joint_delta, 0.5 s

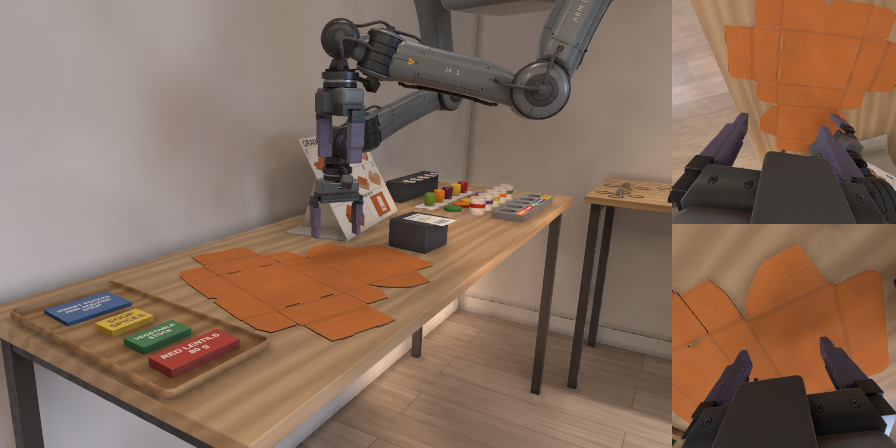R joints -22 2 -5 99 -1 -76 105, 283 -224 73, 0 0 -100, -99 15 0, 94. L joints 12 -7 -44 95 10 -109 35, 387 -58 277, 0 0 -100, 0 -100 0, 94. Torso joints 729. Base. Camera 961 821 402, -53 -81 -24, -84 54 2

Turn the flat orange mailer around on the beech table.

L500500500501500500500500 B535485356
